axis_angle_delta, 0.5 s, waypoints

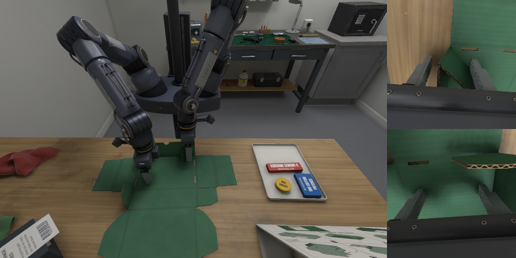R 521 -59 875, 0 0 -100, -100 -8 0, 89. L 442 83 891, 10 1 -99, 99 7 11, 64. Base. Camera 916 135 1422, -76 -5 -65, -4 100 -2

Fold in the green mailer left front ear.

right position: 0.1 0.0 -1.1; rotation: 0.37 -0.59 -0.72 0.3; gripper: 9.0
left position: 0.0 -1.3 0.5; rotation: -0.82 -0.57 0.06 0.3; gripper: 2.4
base: 0.0 0.0 0.0
